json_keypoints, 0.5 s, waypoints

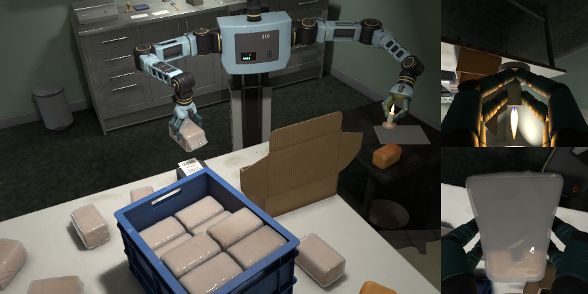R 439 -349 190, -8 -4 -100, -48 88 0, 74, tips 19 -43 131, 19 47 131, -19 47 131, -19 -46 131. L 530 451 208, 53 -50 -68, 70 72 1, 0, tips 18 8 129, 19 -6 127, -19 -15 130, -19 15 131. Base. Camera 1842 -322 1064, -82 6 -57, 11 99 -6
{"right": {"points": [447.9, -344.8, 309.8, 461.5, -390.4, 190.0, 416.3, -308.1, 190.4], "thumb": [18.6, -43.1, 130.9], "index": [18.6, 47.0, 131.3], "middle": [-18.6, 47.1, 131.3], "ring": [-18.6, -45.9, 131.2]}, "left": {"points": [466.2, 511.2, 290.5, 536.5, 457.9, 208.5, 522.6, 443.6, 208.3], "thumb": [18.5, 8.2, 128.5], "index": [18.6, -6.0, 127.0], "middle": [-18.6, -14.6, 130.5], "ring": [-18.6, 14.9, 130.5]}, "base": [0.0, 0.0, 0.000]}

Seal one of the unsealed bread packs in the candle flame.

{"right": {"points": [448.1, -340.3, 311.7, 458.2, -379.9, 192.1, 420.0, -310.2, 192.2], "thumb": [18.6, -39.7, 131.0], "index": [18.6, 41.7, 131.1], "middle": [-18.6, 40.3, 130.8], "ring": [-18.6, -42.3, 131.6]}, "left": {"points": [466.9, 516.5, 287.8, 537.0, 462.2, 206.3, 522.9, 447.9, 206.3], "thumb": [18.5, 7.3, 128.2], "index": [18.6, -4.9, 126.4], "middle": [-18.6, -3.0, 126.3], "ring": [-18.6, 3.8, 126.3]}, "base": [0.6, -7.2, 0.006]}
